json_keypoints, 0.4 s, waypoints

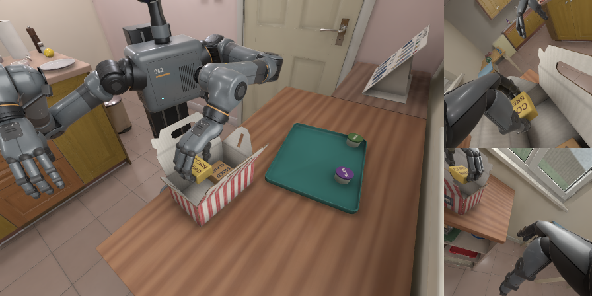R 386 -467 183, 0 0 -100, 100 0 0, 96, tips 17 -13 122, 29 106 123, 6 107 125, -18 107 121. L 552 -165 145, 2 -8 -100, -16 98 -8, 50, tips 17 -11 124, 26 -77 125, 6 -78 125, -15 -78 121. Base. Camera 925 -314 539, -64 41 -65, 57 82 -5
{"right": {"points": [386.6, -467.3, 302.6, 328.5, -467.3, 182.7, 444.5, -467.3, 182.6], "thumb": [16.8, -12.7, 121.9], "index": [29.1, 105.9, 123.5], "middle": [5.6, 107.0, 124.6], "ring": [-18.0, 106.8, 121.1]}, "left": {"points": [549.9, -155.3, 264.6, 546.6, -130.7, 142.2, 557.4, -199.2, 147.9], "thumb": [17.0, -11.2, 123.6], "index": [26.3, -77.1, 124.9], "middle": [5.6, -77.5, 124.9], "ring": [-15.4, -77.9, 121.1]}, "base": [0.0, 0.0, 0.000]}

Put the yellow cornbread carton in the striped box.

{"right": {"points": [386.6, -467.3, 302.6, 328.6, -467.3, 182.6, 444.6, -467.2, 182.6]}, "left": {"points": [548.4, -151.4, 204.6, 545.4, -134.2, 82.7, 554.3, -189.0, 87.5], "thumb": [17.9, -23.0, 122.6], "index": [25.4, -70.8, 124.3], "middle": [5.6, -74.2, 124.4], "ring": [-15.3, -76.0, 120.8]}, "base": [-0.1, 0.0, 0.000]}
